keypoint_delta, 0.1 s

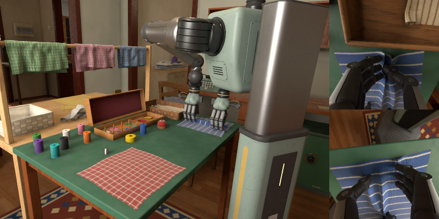R 301 369 1064, 0 100 -2, -59 -1 -81, 51, tips 0 -35 145, 23 33 147, 0 34 147, -23 33 147. L 169 372 1166, -1 100 -2, 59 2 81, 0, tips 0 6 142, 23 -13 145, 0 -12 146, -23 -7 145. Base. Camera 389, 1 27 96, 100 -4 0

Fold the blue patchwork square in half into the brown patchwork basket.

R500505501502500503497500496t500497500i500502500m500502500r500502500 L500503501499500496504501503t500497498i500502499m500505499r500501500 B500500500
